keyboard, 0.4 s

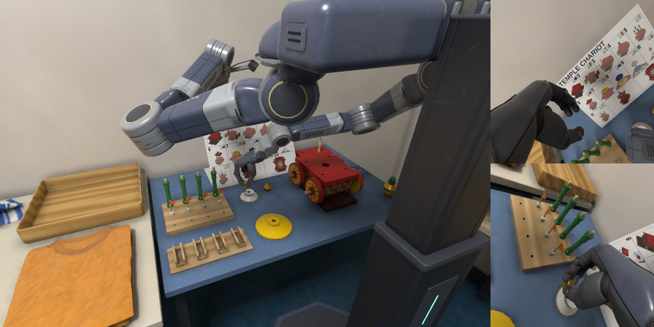R -8 544 814, -1 100 0, -92 -1 38, 4, tips 15 36 124, 24 54 125, 7 57 125, -10 41 57, -21 40 52. L -79 303 884, 0 100 0, 19 0 -98, 24, tips 15 -27 125, 24 -66 125, 6 -66 125, -10 -41 66, -21 -39 60. Base. Camera 625, -1 49 87, 100 2 0

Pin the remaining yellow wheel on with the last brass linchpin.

R> d73 r17 w49 e12 x4
